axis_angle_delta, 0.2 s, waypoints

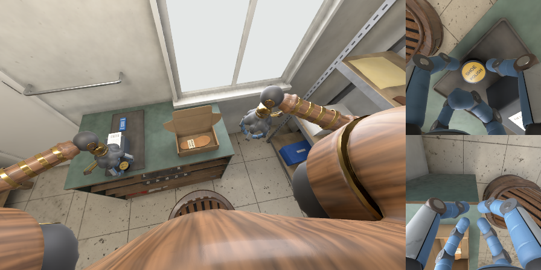R 423 -356 170, 0 0 -100, -72 70 0, 28, tips 0 -24 179, 24 0 179, 0 24 179, -24 0 179. L 456 387 54, 0 -1 -100, 1 100 -1, 70, tips 0 45 179, 47 0 179, 0 -45 179, 26 0 114. Base. Camera 99 -14 841, 49 -11 -87, -22 -98 0

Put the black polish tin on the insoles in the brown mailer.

right position: 0.0 0.0 0.0; thumb: 0.0 0.0 0.0; index: 0.0 0.0 0.0; middle: 0.0 0.0 0.0; ring: 0.0 0.0 0.0
left position: 0.0 0.0 -2.3; rotation: 0.50 -0.86 0.09 0.3; gripper: 7.0; thumb: 0.0 0.0 0.0; index: 0.0 0.1 0.1; middle: 0.0 0.0 0.0; ring: 0.0 0.0 0.1
base: 0.0 0.0 0.0
